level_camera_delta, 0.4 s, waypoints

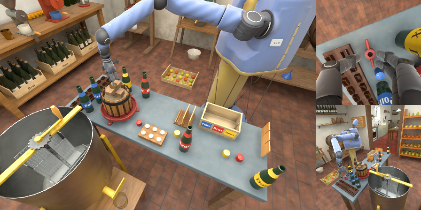R -341 769 923, 1 100 0, 66 -1 -75, 41, tips 0 -33 176, 15 31 178, -15 31 178. Base. Camera 824, 1 75 66, 100 -1 0

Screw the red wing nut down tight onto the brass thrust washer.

R504531500500500501501t500500500i500500500m500500500 B500500500
